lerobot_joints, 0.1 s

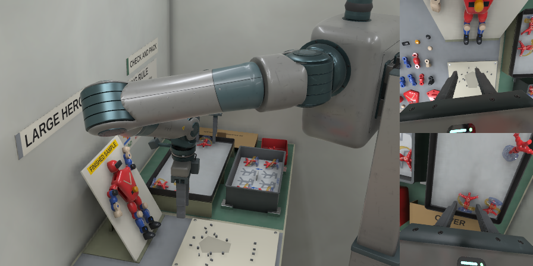R joints 60 35 -76 71 -112 78 -80, 681 -292 82, 0 0 -100, 90 44 0, 57. L joints 86 52 -124 133 -120 66 -63, 394 259 151, 0 0 -100, 47 -89 0, 54. Torso joints 888. Base. Camera -278 1175 907, 51 -75 -41, -82 -57 2
{"right_j1.pos": 59.7, "right_j2.pos": 34.8, "right_j3.pos": -76.1, "right_j4.pos": 71.4, "right_j5.pos": -112.4, "right_j6.pos": 78.4, "right_j7.pos": -80.5, "right_grip.pos": 45, "left_j1.pos": 85.8, "left_j2.pos": 51.7, "left_j3.pos": -123.9, "left_j4.pos": 133.4, "left_j5.pos": -119.6, "left_j6.pos": 65.9, "left_j7.pos": -63.3, "left_grip.pos": 42, "t1.pos": 887.5, "forward.pos": 0.0, "left.pos": 0.0, "turn_left.pos": 0.0}

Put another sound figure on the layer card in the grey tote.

{"right_j1.pos": 59.8, "right_j2.pos": 34.8, "right_j3.pos": -76.1, "right_j4.pos": 71.4, "right_j5.pos": -112.3, "right_j6.pos": 78.5, "right_j7.pos": -80.5, "right_grip.pos": 35, "left_j1.pos": 85.8, "left_j2.pos": 51.7, "left_j3.pos": -123.9, "left_j4.pos": 133.4, "left_j5.pos": -119.6, "left_j6.pos": 65.9, "left_j7.pos": -63.3, "left_grip.pos": 42, "t1.pos": 887.5, "forward.pos": 0.0, "left.pos": 0.0, "turn_left.pos": 0.0}
